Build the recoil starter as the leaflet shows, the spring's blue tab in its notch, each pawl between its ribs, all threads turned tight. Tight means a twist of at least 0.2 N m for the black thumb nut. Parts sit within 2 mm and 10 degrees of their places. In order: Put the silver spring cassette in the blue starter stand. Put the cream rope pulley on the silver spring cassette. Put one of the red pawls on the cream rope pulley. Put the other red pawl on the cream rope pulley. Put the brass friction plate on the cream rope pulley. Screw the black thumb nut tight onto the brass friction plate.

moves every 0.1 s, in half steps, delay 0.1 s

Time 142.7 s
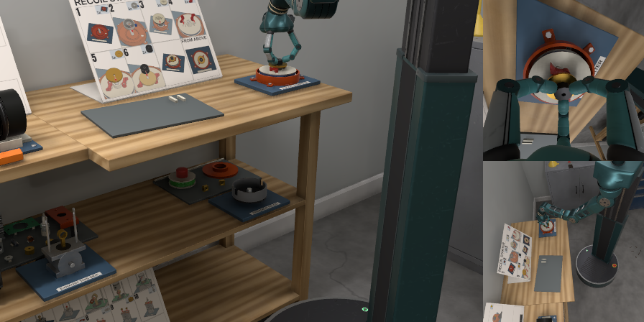C523 R531619721508599485548483414023t500480636i516509635m482510638e549561649

R497490500t500497500i502501500m499501499
R500476500t500495500i504502500m496502499
R501460496509500503500t500491500i509505500m491505499
R504446487518500507500t500490501i510506502m490506500
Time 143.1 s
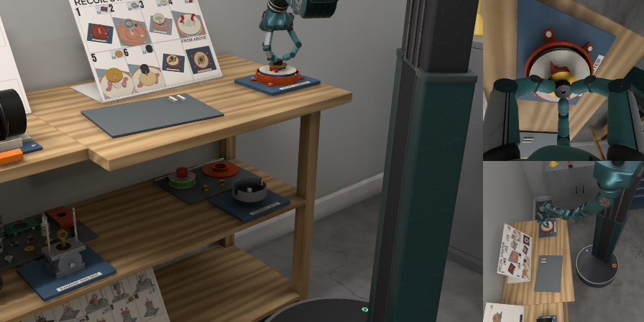C523 R531617721508598485548483414029t500476636i519511636m480511637e549560650

R507436476530500510500m493504501
R508430469537502514500
R510434465540502514500t500499501
R510440465537500514500
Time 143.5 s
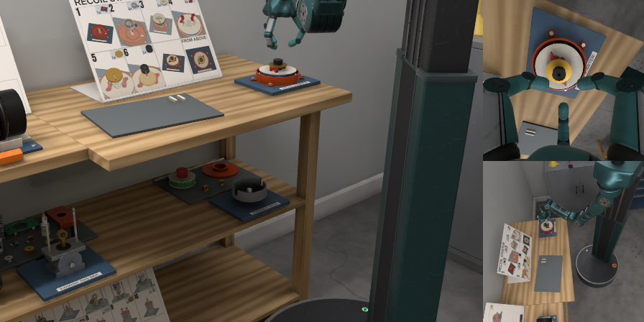C523 R531604717502600505548503412049t500467637i528516637m471517638e552569638

R510448465531500511500
R508454469526500508500
R507466476517500506500
R506476483510500504500
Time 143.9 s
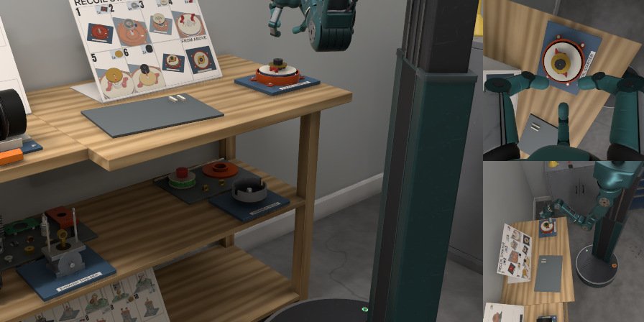C523 R533593711494596528547528416050t500467638i528516638m471517638e555575623

R503488491
R500496497
hold
hold
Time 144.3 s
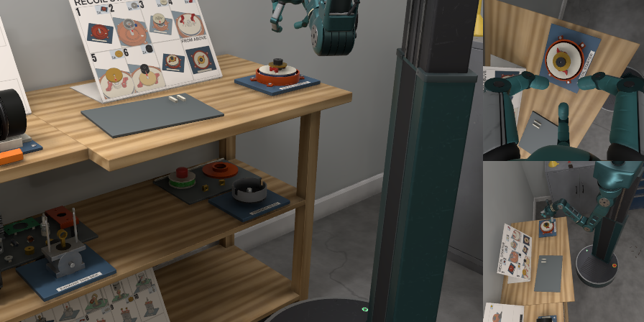C523 R534589708492594532546532417050t500467638i528516638m471517638e556576620

hold
hold
hold
hold
